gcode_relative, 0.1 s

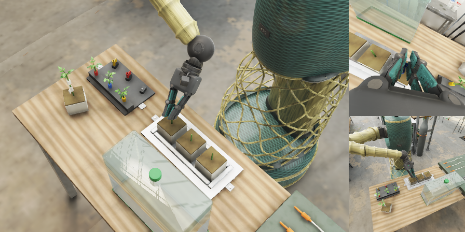R 632 100 141, 67 34 -66, 45 -89 0, 10. Camera 973 752 1248, -26 -48 -84, -87 49 -1

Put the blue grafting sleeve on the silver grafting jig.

G91 G1 X-0.2 Y0.8 Z-2.5 A0.0 B0.0 C0.0 S0.0
